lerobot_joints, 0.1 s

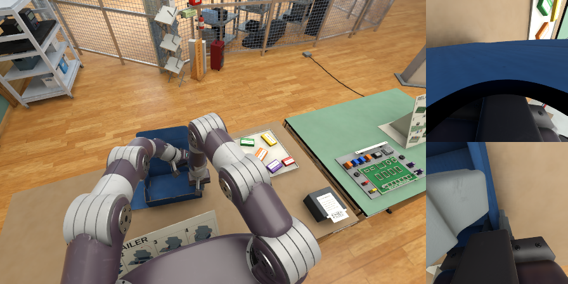R joints -14 71 7 90 -1 12 21, 457 -90 35, 1 0 -100, -9 -100 0, 12. L joints -16 67 27 47 55 46 -43, 531 -88 112, -5 -60 -79, -27 -76 59, 0. Torso joints 939. Base. Camera 18 -23 910, 61 -18 -77, -29 -96 0
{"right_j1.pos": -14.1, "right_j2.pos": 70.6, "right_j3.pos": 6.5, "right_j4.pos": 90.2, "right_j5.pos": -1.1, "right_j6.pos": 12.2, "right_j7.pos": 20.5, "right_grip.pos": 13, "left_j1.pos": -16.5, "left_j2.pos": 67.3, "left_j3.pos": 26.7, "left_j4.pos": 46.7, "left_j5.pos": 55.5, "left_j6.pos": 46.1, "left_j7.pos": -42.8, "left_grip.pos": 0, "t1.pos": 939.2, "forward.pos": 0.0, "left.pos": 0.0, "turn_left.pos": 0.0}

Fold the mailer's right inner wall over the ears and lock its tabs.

{"right_j1.pos": -14.0, "right_j2.pos": 70.4, "right_j3.pos": 6.7, "right_j4.pos": 90.6, "right_j5.pos": -1.2, "right_j6.pos": 11.9, "right_j7.pos": 20.5, "right_grip.pos": 7, "left_j1.pos": -16.5, "left_j2.pos": 67.3, "left_j3.pos": 26.7, "left_j4.pos": 46.7, "left_j5.pos": 55.5, "left_j6.pos": 46.1, "left_j7.pos": -42.8, "left_grip.pos": 5, "t1.pos": 939.2, "forward.pos": 0.0, "left.pos": -0.2, "turn_left.pos": 0.0}
